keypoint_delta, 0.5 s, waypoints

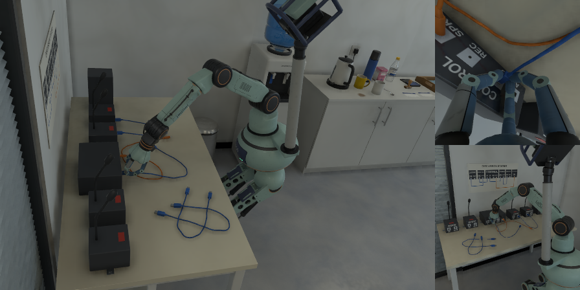R -240 1023 1288, -43 90 -6, 47 17 -87, 10, tips 0 -17 147, 10 8 144, -4 8 143. Base. Camera 1821, 8 54 84, 99 -14 0

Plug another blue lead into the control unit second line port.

R486497495493496509503500490t500529482i471481476m523481478 B500500500
